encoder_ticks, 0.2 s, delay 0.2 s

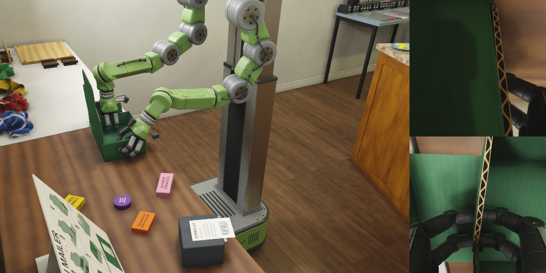R joints -12 -3 58 37 36 -112 -39, 529 -99 6, 0 0 -100, 4 100 0, 0, tips 18 -8 130, 18 5 130, -18 5 128, -18 -10 129. L joints -9 -28 47 77 12 -62 -66, 562 141 28, 68 -4 -74, 6 100 0, 4, tips 18 12 129, 18 -9 129, -18 -9 129, -18 11 128. Torso joints 731. Base. Camera 912 1332 800, -45 -74 -50, -87 50 3
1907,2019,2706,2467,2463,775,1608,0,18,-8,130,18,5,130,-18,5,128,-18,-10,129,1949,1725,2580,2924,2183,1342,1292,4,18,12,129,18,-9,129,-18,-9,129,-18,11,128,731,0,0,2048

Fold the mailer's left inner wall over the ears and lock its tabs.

1908,2020,2703,2467,2463,775,1595,0,18,4,123,19,-14,116,-17,-16,112,-17,14,110,1946,1699,2582,2945,2169,1346,1317,2,18,12,129,18,-9,128,-18,-10,129,-18,12,128,731,0,0,2048
